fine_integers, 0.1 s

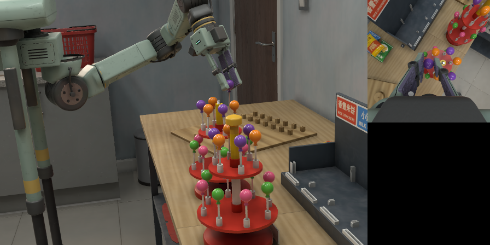R 661 -335 290, 26 -43 -87, -86 -52 0, 22. Base. Camera 358 -1520 544, 14 95 -28, 98 -17 -6
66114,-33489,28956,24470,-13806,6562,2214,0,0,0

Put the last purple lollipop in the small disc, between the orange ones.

66149,-33403,28107,24439,-13792,6565,1759,5,-5,-3
